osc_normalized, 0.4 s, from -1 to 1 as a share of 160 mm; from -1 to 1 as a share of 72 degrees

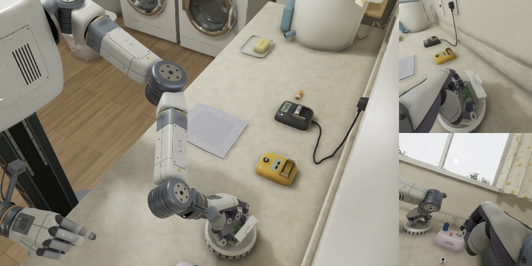R 504 -151 174, 63 44 -64, 72 -1 69, 0, tips 21 44 80, 17 48 125, 6 44 75, -10 40 66, -23 38 60. L 713 92 39, 50 -5 -87, -11 -99 -1, 28, tips 19 -18 108, 17 -77 108, 6 -45 62, -10 -43 56, -22 -41 51. Base. Camera 859 -277 803, -39 56 -73, 82 58 0

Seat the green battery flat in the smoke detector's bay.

[0.000, 0.000, 0.000, 0.000, 0.000, 0.000, 1.00, 0.000, 0.000, 0.000, 0.000, 0.000, 0.000, 0.000, 0.000, 0.000, 0.000, 0.000, 0.000, 0.000, 0.000, 0.000, 0.002, 0.000, 0.008, 0.000, 0.000, 0.000, 0.20, -0.012, 0.050, 0.040, -0.009, -0.053, 0.055, 0.000, 0.006, 0.044, 0.003, 0.016, 0.016, -0.004, 0.001, 0.021, 0.000, 0.000, 0.000]
